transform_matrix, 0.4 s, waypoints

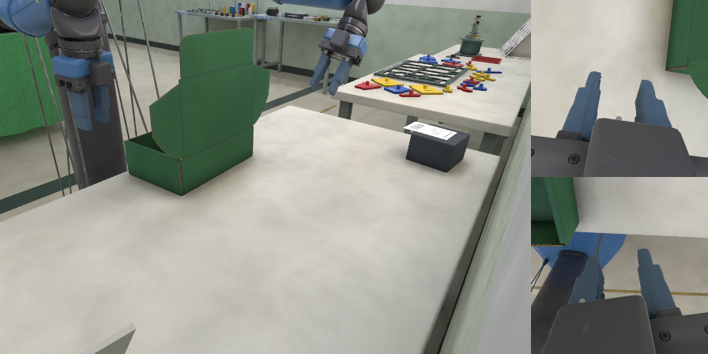R 374 -212 157, -7 1 -100, 32 -95 -3, 36. L 617 217 200, -6 -56 -82, -99 -10 14, 37. Base. Camera 1076 -517 408, -57 68 -47, 75 66 4
right matrix: 0.944 0.321 -0.074 0.374 0.323 -0.946 0.011 -0.212 -0.067 -0.034 -0.997 0.157; gripper: 0.036
left matrix: 0.157 -0.986 -0.062 0.617 -0.821 -0.095 -0.563 0.217 0.549 0.139 -0.824 0.200; gripper: 0.037
base: 0.000 0.000 0.000

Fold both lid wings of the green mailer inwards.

right matrix: 0.944 0.321 -0.075 0.375 0.323 -0.946 0.012 -0.214 -0.067 -0.036 -0.997 0.156
left matrix: 0.157 -0.986 -0.062 0.618 -0.822 -0.096 -0.562 0.215 0.548 0.139 -0.825 0.200
base: -0.080 -0.030 0.131
